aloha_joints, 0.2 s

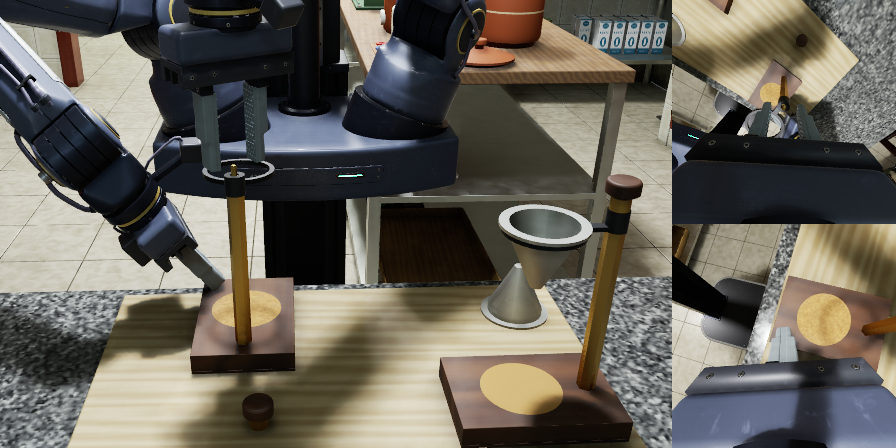R joints 45 58 47 108 -39 47 -86, 391 -128 831, -19 55 -82, 94 33 0, 0. L joints -42 54 -12 62 -7 76 67, 507 -85 1032, 1 0 -100, 51 -86 0, 36. Torso joints 529. Base. Camera 1166 -36 1271, -90 7 -43, 7 100 1
[-0.741, 0.938, -0.208, 1.086, -0.130, 1.325, 1.174, 0.32, 0.789, 1.016, 0.822, 1.892, -0.679, 0.819, -1.494, 0.00, 0.529, 0.000, 0.000, 0.000]

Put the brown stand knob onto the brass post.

[-0.715, 0.974, -0.208, 1.011, -0.129, 1.360, 1.151, 0.49, 0.784, 1.023, 0.810, 1.892, -0.690, 0.811, -1.489, 0.00, 0.528, 0.000, 0.000, 0.000]
